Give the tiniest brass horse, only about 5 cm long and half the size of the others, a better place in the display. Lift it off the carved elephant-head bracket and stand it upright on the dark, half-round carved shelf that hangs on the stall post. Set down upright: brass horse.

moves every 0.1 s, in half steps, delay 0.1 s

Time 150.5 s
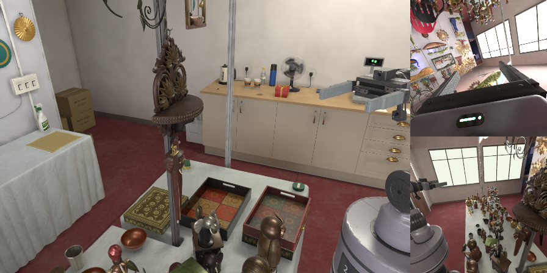C526 R577554401410507456544493410110e653552352

hold
R498508514504500499500
R493522537512502498500
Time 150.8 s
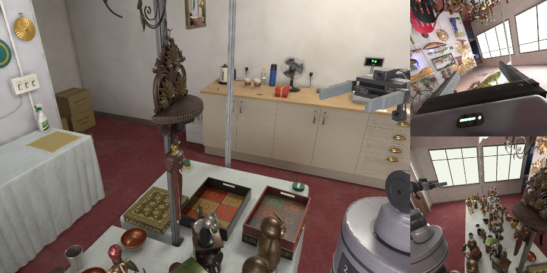C526 R577554401410507456544493410110e653552352

R490538568522504497500
R489550593532504495500
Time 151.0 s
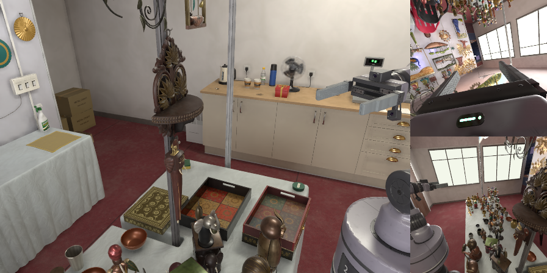C526 R576557406410510457543498410110e652549356

R489560607538502496500
R490564611540500496500
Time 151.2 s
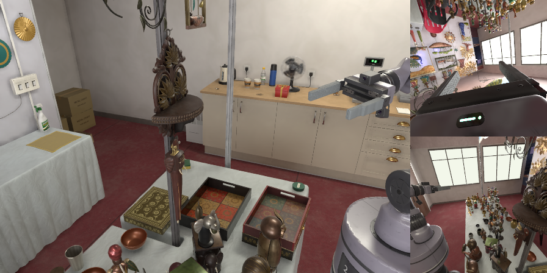C526 R574565420410518460542512410110e649541369

R490566609542498494500
R487568607546496493500
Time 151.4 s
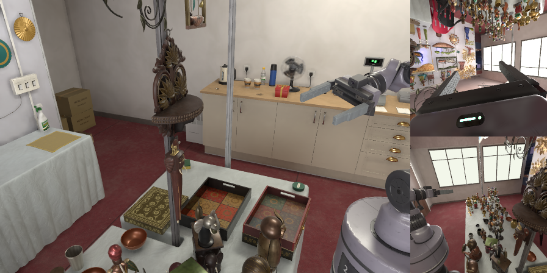C526 R574570429411524461544522413110e648538375

R479572604551494491500
R472574601555490488500
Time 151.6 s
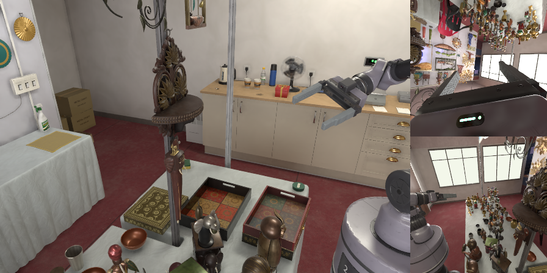C526 R571580443413535464548539421110e645533392

R463574594557486486500
R454574588559484485500
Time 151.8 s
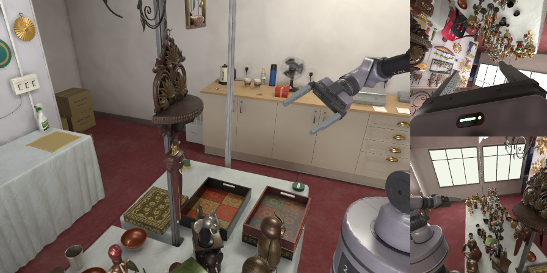C526 R569586451416543466553549431110e645532397

R443572581560484483500
R438568574560484483500
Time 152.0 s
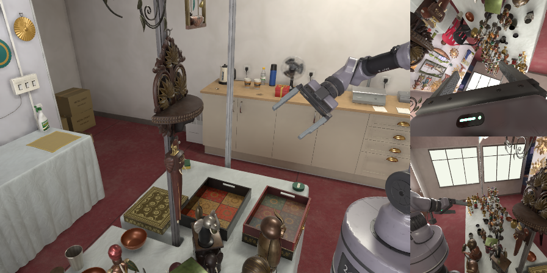C526 R561596462423557472563560451110e641532410

R431564569560484483500
R427560565560484483492
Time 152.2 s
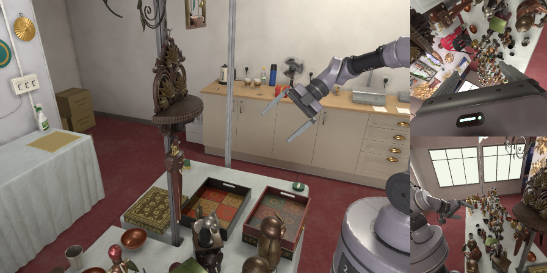C526 R554603469429567480570565470110e638532416

R422558562560486485500
R422556558561486487485
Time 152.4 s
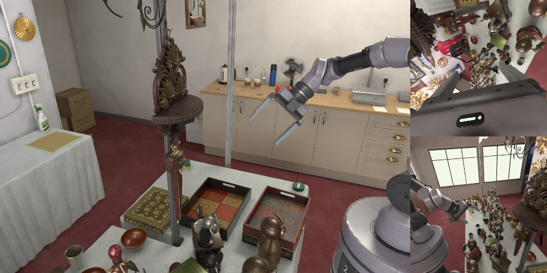C526 R546610476434575491575565489105e633533420

R421554554561484487500
R419550552561484489494
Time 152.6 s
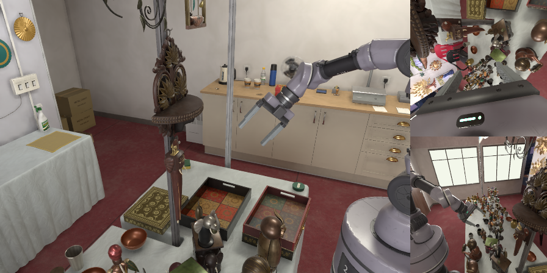C526 R539615481438578500578562503095e631534422

R417548553561482491500
R416544551562482493493
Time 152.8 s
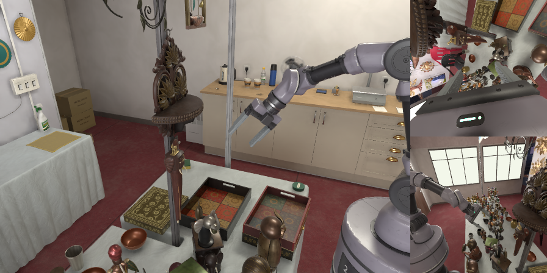C526 R528622488441579516580554527089e621537426

R418540546560480497500
R418538544561478499493
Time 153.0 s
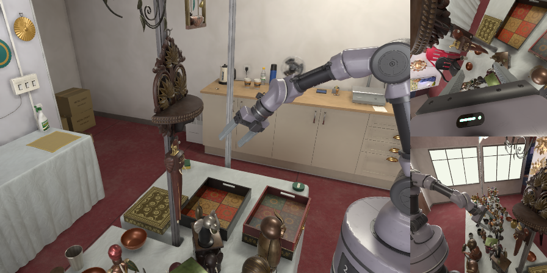C526 R521626492442577526579546540082e618538428

R418536544561478501500
R415534543559476502494
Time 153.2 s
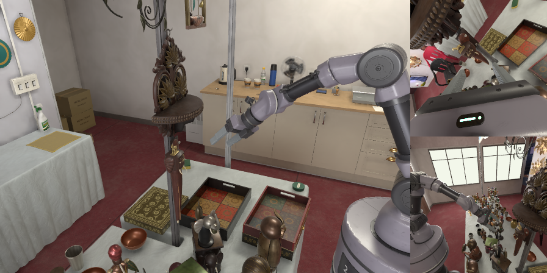C526 R513630497440571536575535556075e611541430

R415530539559472505500
R414528535558470510493
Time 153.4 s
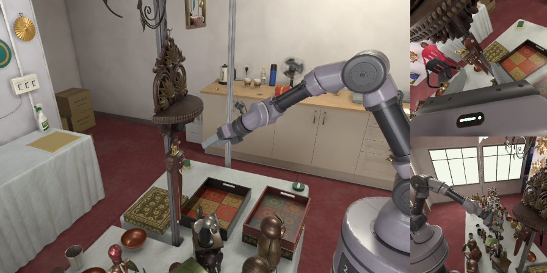C526 R504634502436563545569521569069e604546433

R416524531554468512500
R420522532555468514500
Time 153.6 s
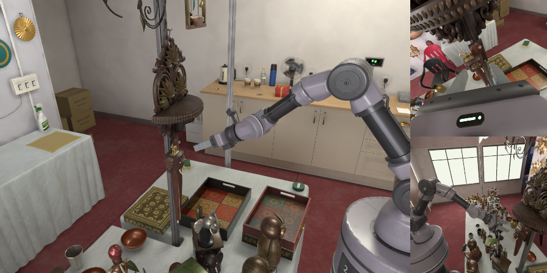C526 R492638506427548549557504582062e593555439

R427516529549470515500
R441512523543474516500
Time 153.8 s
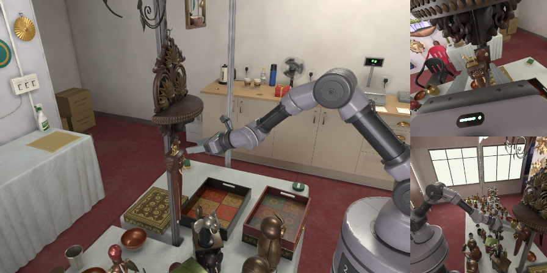C526 R484641510420536548548491587062e588563444

R456506515534478513500
R469502509524484511500
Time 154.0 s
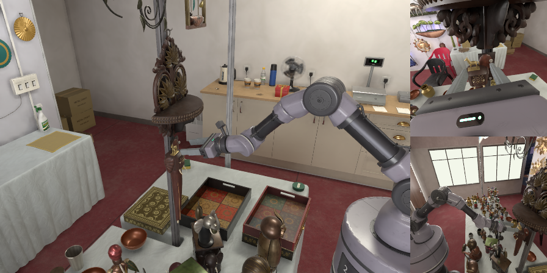C526 R479642512414526545541481589062e585569448

R482500505515490508500
hold
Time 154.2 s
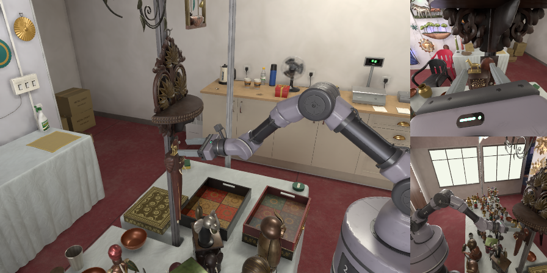C526 R477642512412522543538478590062e584571449

hold
R500498500
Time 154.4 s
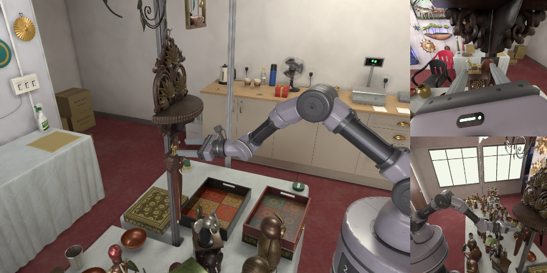C526 R477642512412521542537476590062e583572449

hold
hold
R498498502
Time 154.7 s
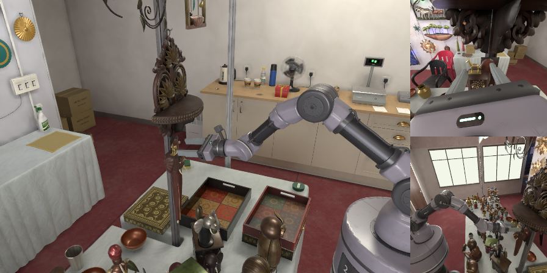C526 R477642512412520542538476590062e583572450

hold
hold
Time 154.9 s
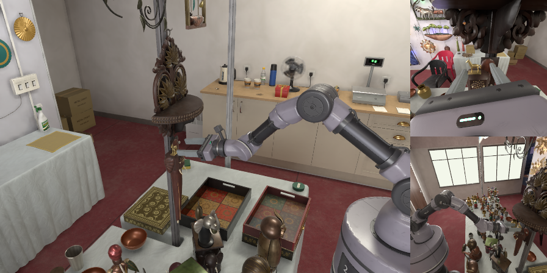C526 R477642512412520542538476590062e583572450

hold
R493500495
R485502492
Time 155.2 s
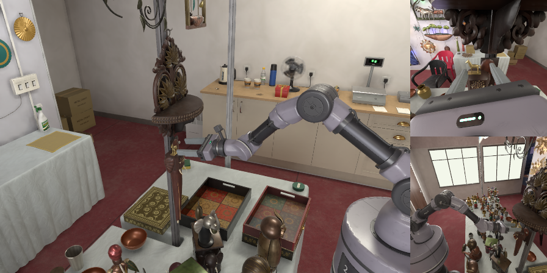C526 R476642512412520542538477590062e583573449

R479504495
R474504502
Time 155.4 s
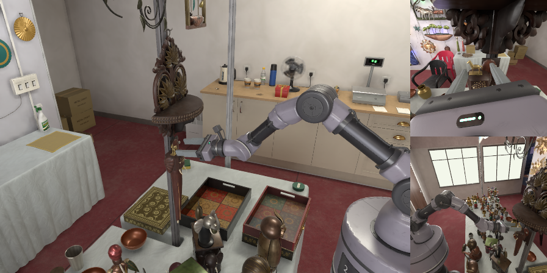C526 R475642512412520542538476590062e582573449

R473506508
R473506512
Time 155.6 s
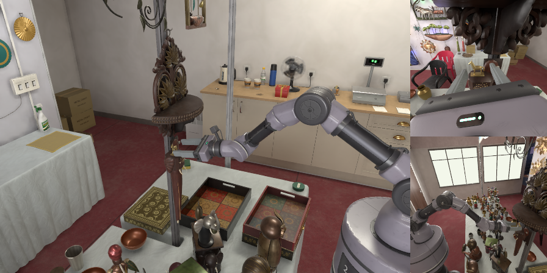C526 R472642512412520542538477590062e581575449

R479506509
R487502506
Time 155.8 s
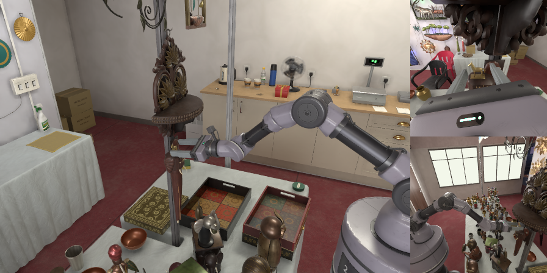C526 R469643513412520542538477590062e580578450

R494500503
hold
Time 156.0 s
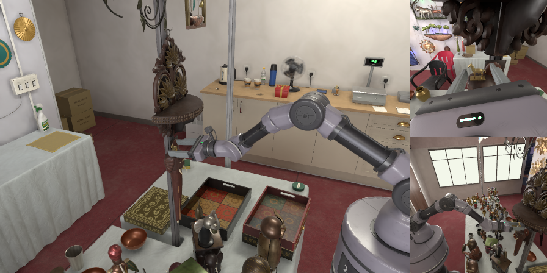C526 R467643514412520542538477590062e579579450

hold
R500500500500500500468
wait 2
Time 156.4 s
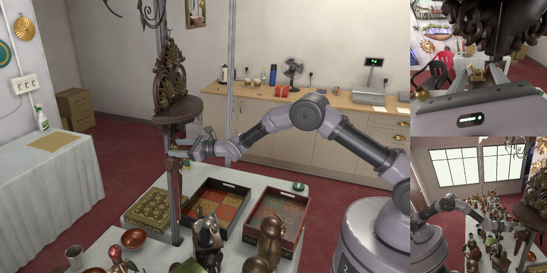C526 R467643514412520542538477590062e579579450

hold
hold
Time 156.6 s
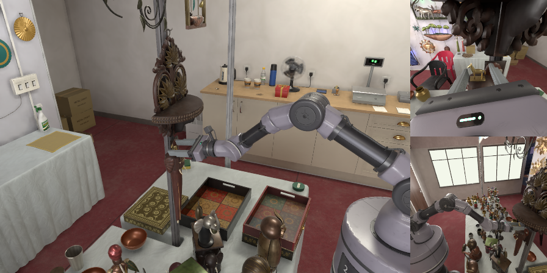C526 R467643514412520542538477590035e579579450

hold
hold
R500500500500500500494
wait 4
R500502498
hold
hold
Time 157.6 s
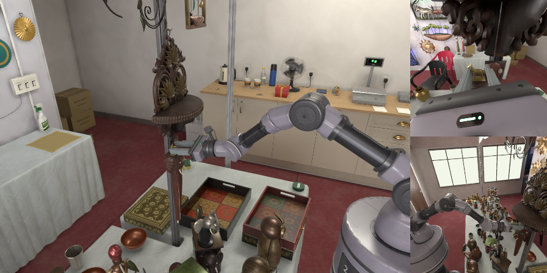C526 R467643514412520542538476590035e579579450

R504488497
R508476497
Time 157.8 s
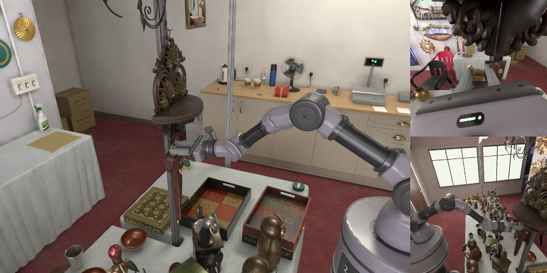C526 R467643514412520542538476590035e579579450

R506480497
R502492500
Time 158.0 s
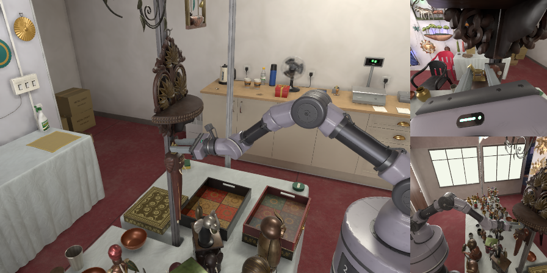C526 R468640513412520542538476590035e580577449

hold
hold
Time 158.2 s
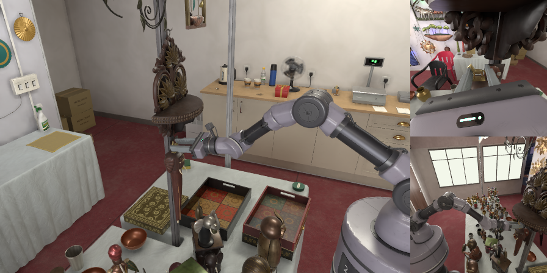C526 R468640513412520542538476590035e580576449

R521496493
R546490485
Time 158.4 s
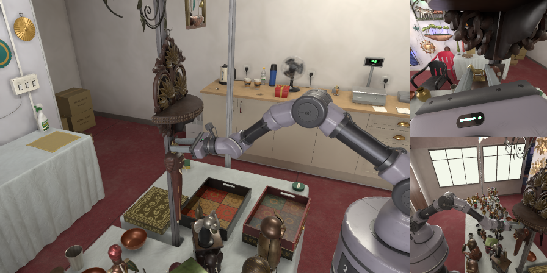C526 R470640513412520542538476590035e581575449

R572482479
R590474479
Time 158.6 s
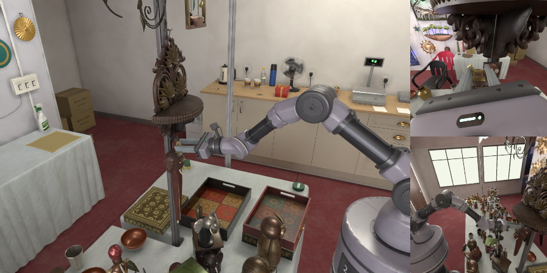C526 R475639511412520542538476590035e582572448

R592460480
R587446485
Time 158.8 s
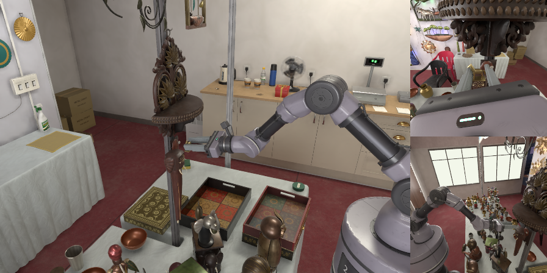C526 R488634508412520543538476590035e591562446

R574430491
R561418499
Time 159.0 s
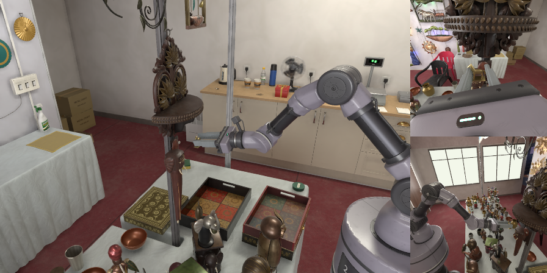C526 R494629507412520542538476590035e594558445

R543406506
R528398514
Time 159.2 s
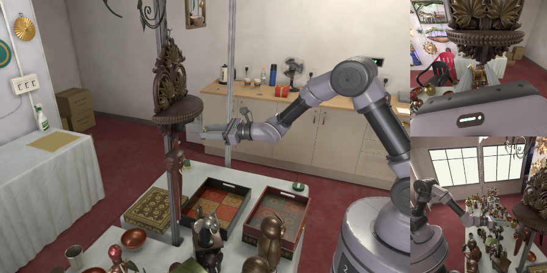C526 R500620507412520542538477590035e601551442

R515398520
R506398525
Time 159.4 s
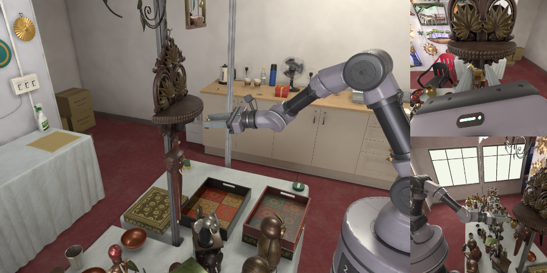C526 R503608509412521542537477590035e608546438

R485404533
R461418540500500502500
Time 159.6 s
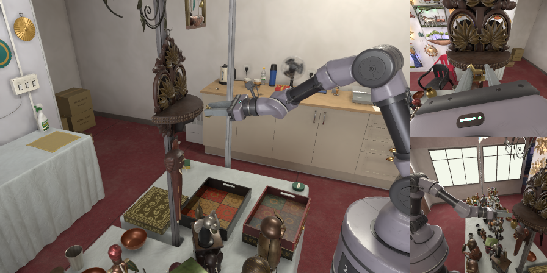C526 R503598512412521542537477590035e612543436

R436448544
R421478542
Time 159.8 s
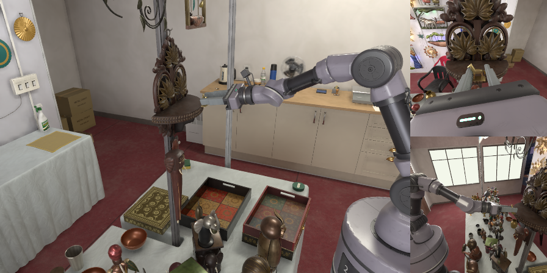C526 R496589518412521542537477590035e609545438

R426504533
R443520523
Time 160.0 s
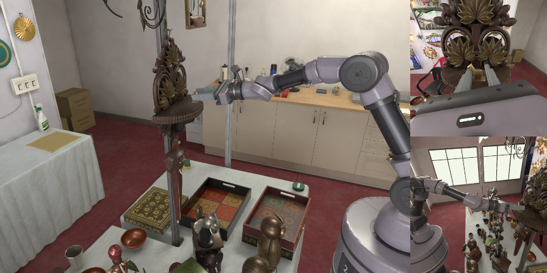C526 R487589522412521542537477590035e604550442

R464526513
R481528507
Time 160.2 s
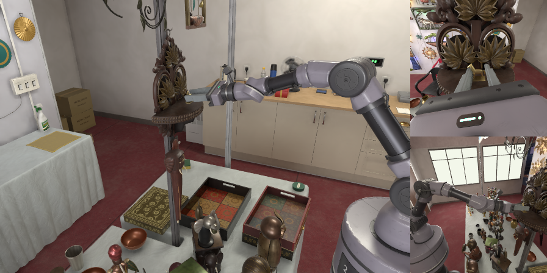C526 R483591523412520542537477590035e601552443

R490526503
R494518501
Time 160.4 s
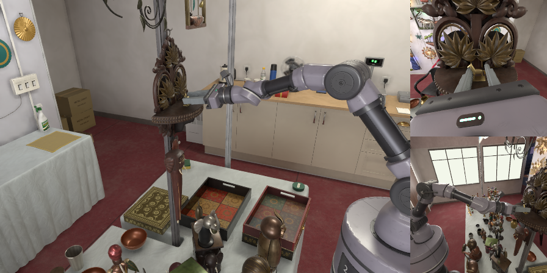C526 R482594524412520542538477590035e599555445

R498510500
hold
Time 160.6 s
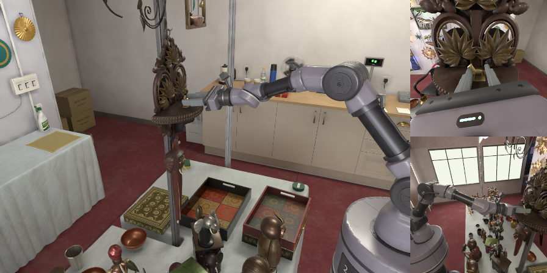C526 R481595524411519542538476590035e598555446

hold
R500506500498500498517
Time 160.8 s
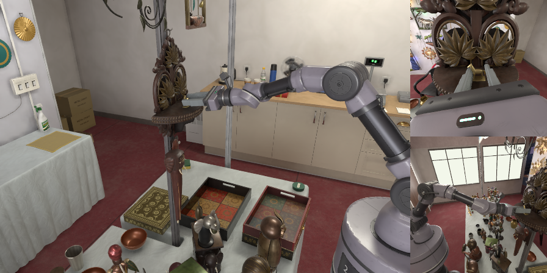C526 R481595524411519542538476590035e598555446

hold
hold
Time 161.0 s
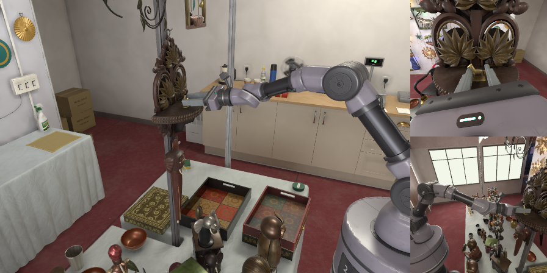C526 R481595524411520542537477590035e598555446

hold
hold
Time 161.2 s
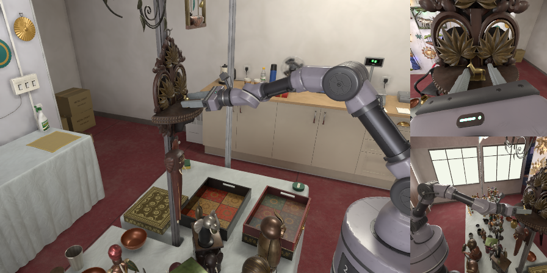C526 R481596524412520542538477590052e598555446

hold
R509496495
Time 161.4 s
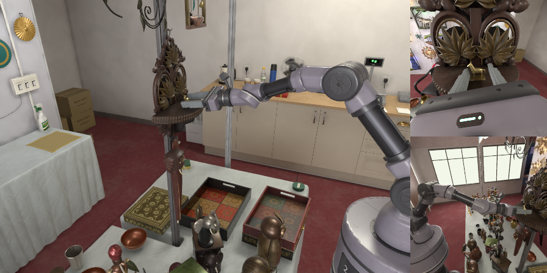C526 R481596524412520542537477590052e598555446

R525492488
R547486477
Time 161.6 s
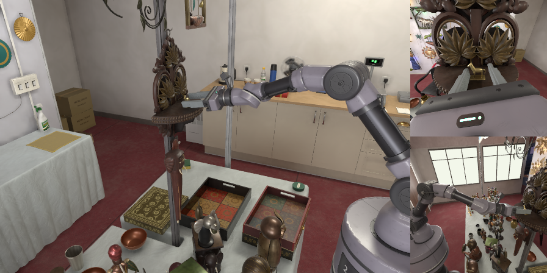C526 R483595523412520542538477590052e599555445

R568480468
R579478462
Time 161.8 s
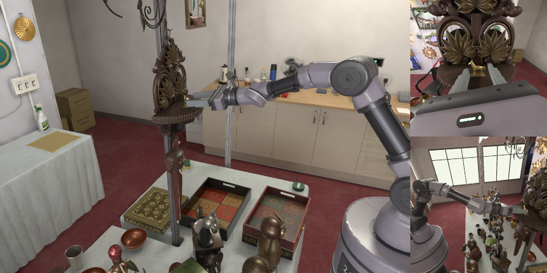C526 R491593520412520542538477590052e605548441

R585474459
R576476465
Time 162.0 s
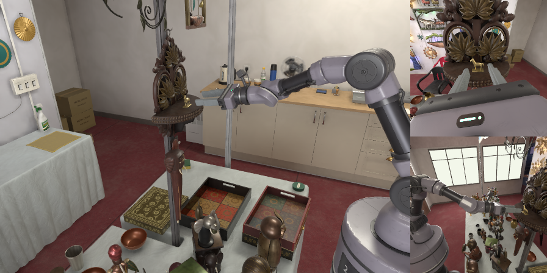C526 R500590515412520542538477590052e612543436

R558480471
R536488481
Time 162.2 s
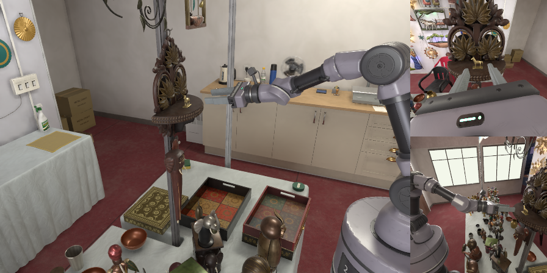C526 R507587512412520542538477590052e618539432

R515496494
hold
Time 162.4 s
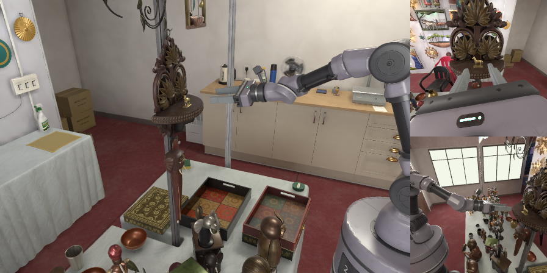C526 R509587511412520542538477590052e619539431

hold
hold
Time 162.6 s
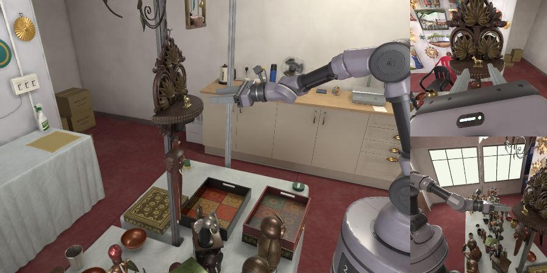C526 R509587511412520542538477590052e619539430

hold
hold
